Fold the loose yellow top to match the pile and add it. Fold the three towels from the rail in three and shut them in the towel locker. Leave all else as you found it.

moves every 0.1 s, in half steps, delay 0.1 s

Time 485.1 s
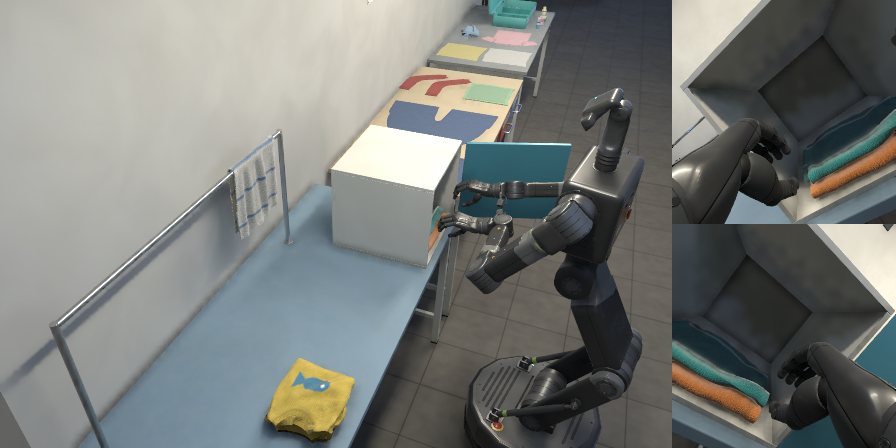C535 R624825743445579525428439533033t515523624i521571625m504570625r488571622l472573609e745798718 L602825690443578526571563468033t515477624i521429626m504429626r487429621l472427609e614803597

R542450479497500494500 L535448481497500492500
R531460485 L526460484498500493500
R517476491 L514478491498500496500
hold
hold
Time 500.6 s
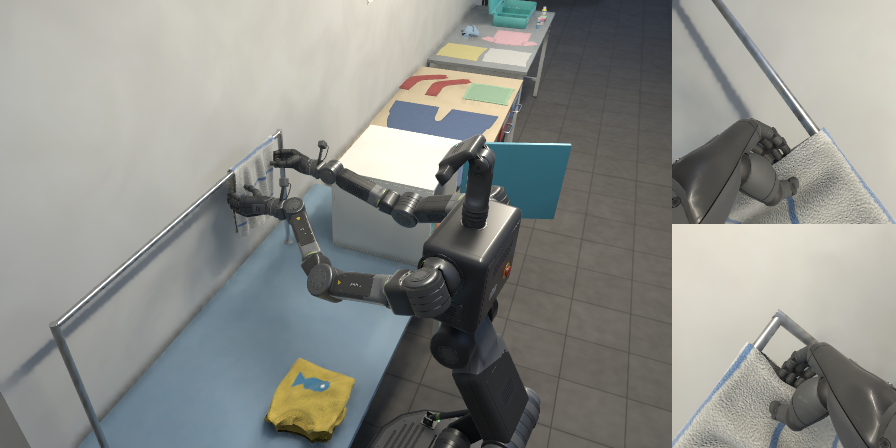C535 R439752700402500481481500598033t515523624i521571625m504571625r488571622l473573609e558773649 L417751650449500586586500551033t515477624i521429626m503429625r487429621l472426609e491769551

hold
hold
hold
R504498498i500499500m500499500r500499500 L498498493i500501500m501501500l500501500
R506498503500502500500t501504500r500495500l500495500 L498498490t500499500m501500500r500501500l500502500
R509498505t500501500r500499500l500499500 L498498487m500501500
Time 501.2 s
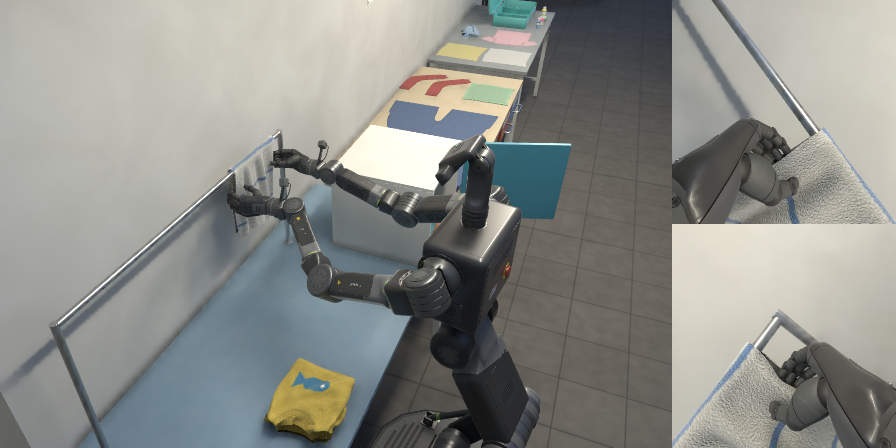C535 R440752700402500481481500598033t515523624i521571625m504571625r488571622l473573609e558773649 L417751649449500586586500551033t515477624i521429625m504429625r487429621l472426609e491769551

R507496504t501505499i500498500m500499500r500496500l500496500 L500498486503500500500i500501500m500502500
R509496505t501513497i500493499m500496499r500497500l500497500 L497498486t501493499i500504499r500505500l500505500
R506496505t500499500i500501500m499500500r500499500l500499500 L497498486t501486497i499508498m500503499
R506498505t500504500i500498500m500498500r500498500l500498500 L498496487t502481495i499510498m500504499r500505500l500505500
R506498505t499493502i500502501m500500501r500503500l500503500 L498498487t501488497i500506499r500503500
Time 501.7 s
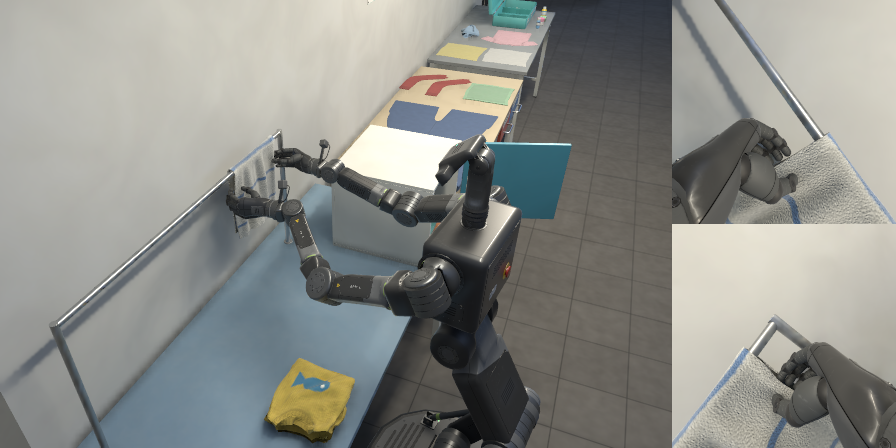C535 R441752702402500482482500598020t516532622i521566625m504568625r488566622l472568609e559773650 L416752647449499586586500551022t516470623i521434624m504431625r487434621l472432610e490770549

R506496503 Lt500498500i500502500r500503500l501503500
Lt499505502i500499501r500503500l501503500
Lt499506502m500501501r500503500l500503500
Lt499505502i500499501
Lt499512502i500493501m500497501r500493500l500493500
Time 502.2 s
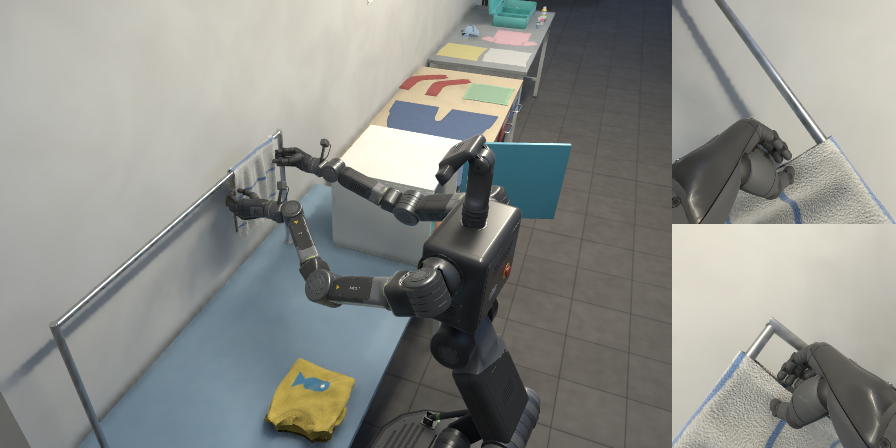C535 R442752704402500482482500598027t515526624i521568626m504568626r488569622l472571609e559773651 L415752646449499586586500551011t516463622i521439624m504435624r487439621l473437610e490771548

Ll500492500
hold
hold
hold
hold
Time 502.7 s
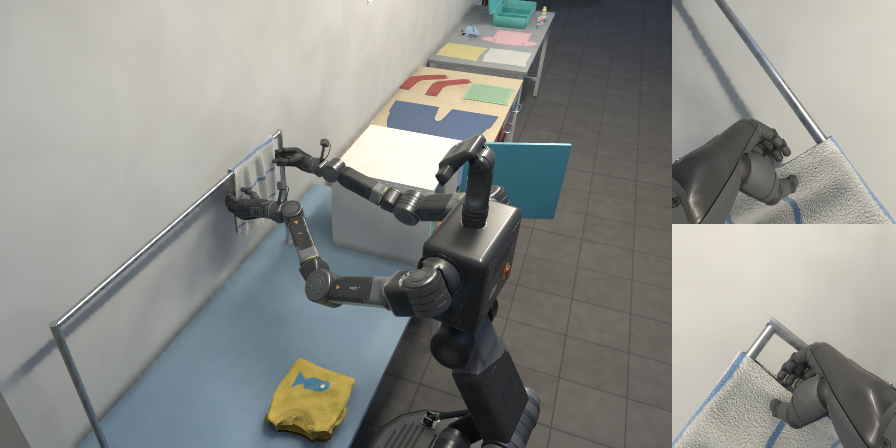C535 R442752704402500482482500598028t515526624i521568626m504568626r488569622l472571609e559773651 L415752646449499586586500551028t515475624i521432625m504432625r487432621l472429610e490771548

hold
hold
hold
hold
hold
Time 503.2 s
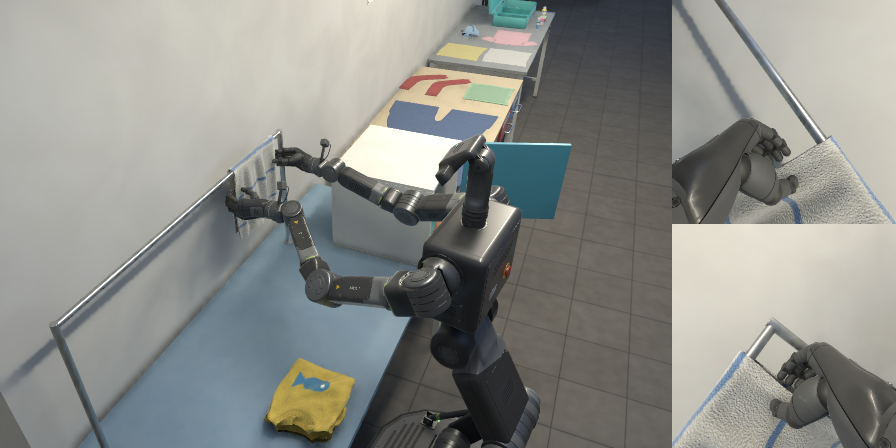C535 R441752704402500482482500598028t515526624i521568626m504568626r488569622l472571609e559773651 L415752646449499586586500551028t515475624i521432625m504432625r487432621l472429610e490771548

hold
hold
hold
hold
R501496493 L503498500
R500496492m500501500 L506498503r500499500
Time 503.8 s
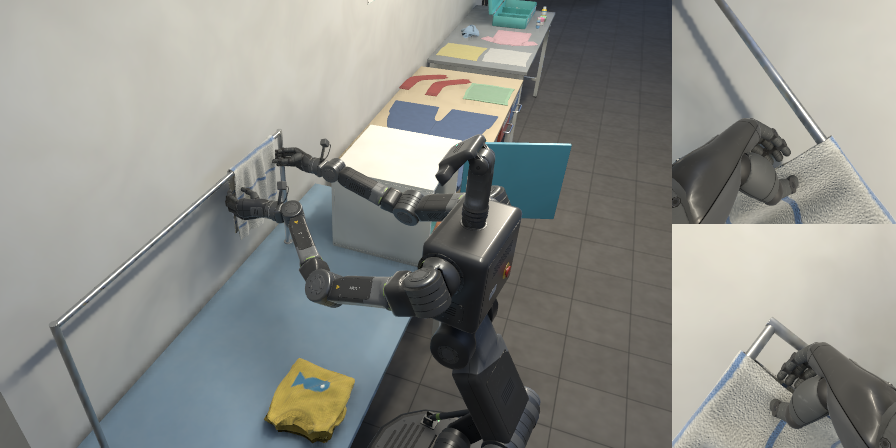C535 R441752704402500482482500598028t515526624i521568626m504568626r488569622l472571609e559773651 L415752646449499586586500551028t515475624i521432625m504432625r487432621l472429610e490771548

R500496489 L506496505
R498498490 L506496505
R498498487 L506496505
R498498487t500499500 L507496504i500499500m500499500l500499500
R498496487 L507496504
